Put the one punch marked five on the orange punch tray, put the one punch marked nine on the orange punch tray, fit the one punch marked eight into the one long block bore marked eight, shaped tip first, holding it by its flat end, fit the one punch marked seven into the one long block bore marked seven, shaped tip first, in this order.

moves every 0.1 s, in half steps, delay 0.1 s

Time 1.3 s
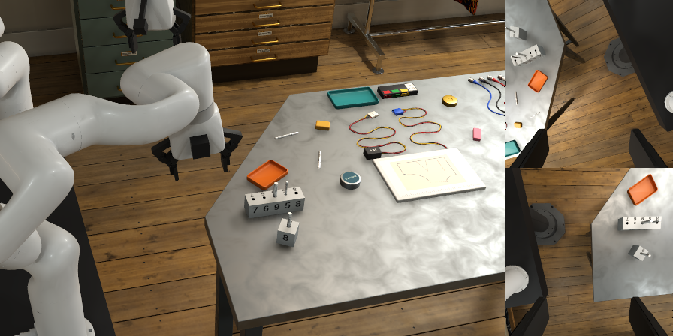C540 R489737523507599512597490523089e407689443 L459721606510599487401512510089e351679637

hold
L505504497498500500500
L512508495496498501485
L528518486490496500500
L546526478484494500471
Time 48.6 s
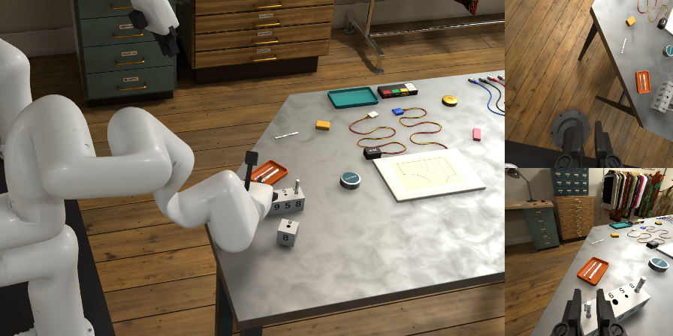C540 R517773557515536592599499484024e438680473 L464737636534594501565477427014e343690598

R466424469482504500500
R462426468478504499500
R468444472480506499500
R476460478485504501500
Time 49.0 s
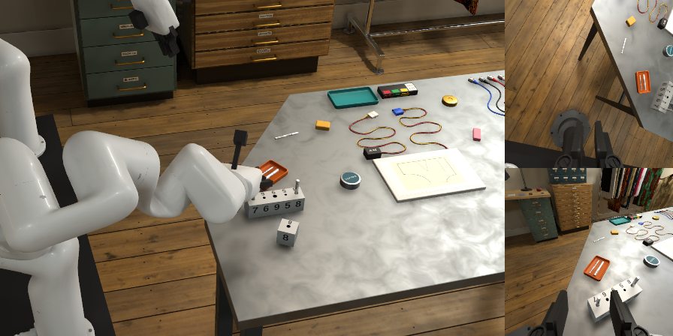C540 R510759551518547586598498480050e426684450 L464737636534594501565477427014e343690598

R486482490491502502500
hold
R496500501
hold
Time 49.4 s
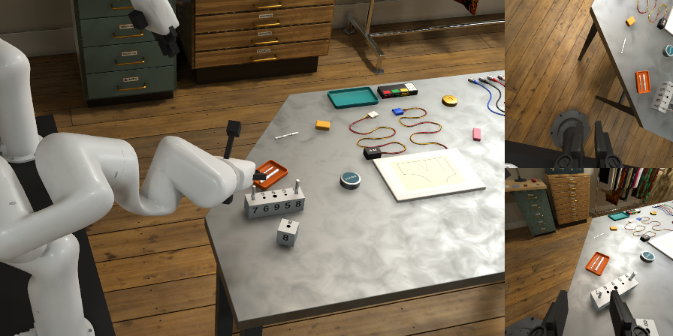C540 R507756549520552583598497479050e417685447 L464737636534594501564477427014e343690598

hold
R500500500
hold
hold
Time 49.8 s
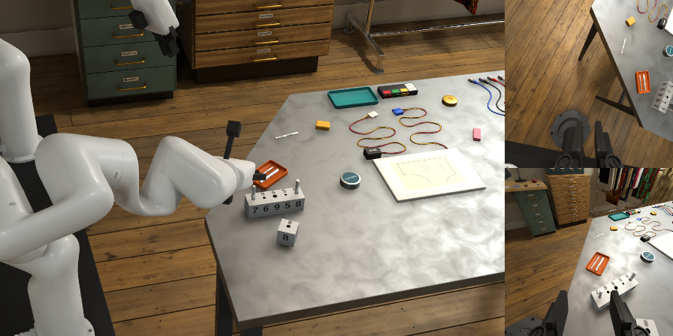C540 R507756549519552583598497479050e417685447 L464737636534594501564477427014e343690598

hold
hold
hold
hold
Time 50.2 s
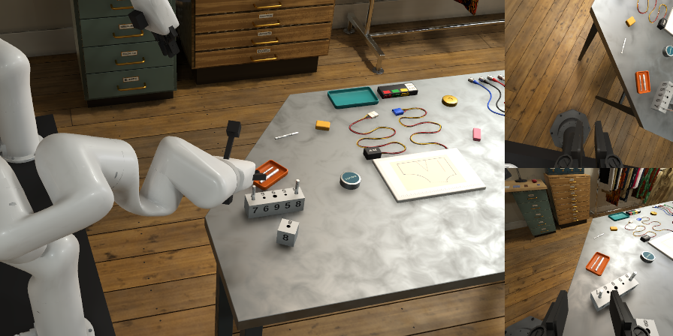C540 R507756549519552583598497479050e417685447 L464737636535594501564477427014e343690598

done
